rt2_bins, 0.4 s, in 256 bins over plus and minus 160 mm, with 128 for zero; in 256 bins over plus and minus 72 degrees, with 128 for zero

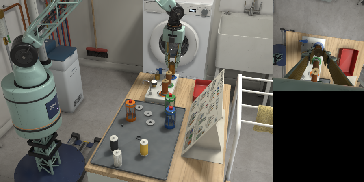R 762 426 138, 0 0 -100, 100 -1 0, 36. Base. Camera 1035 -1215 1035, -25 79 -55, 96 29 -2

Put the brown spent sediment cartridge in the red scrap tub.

0 159 124 152 128 128 128 214 128 128 128
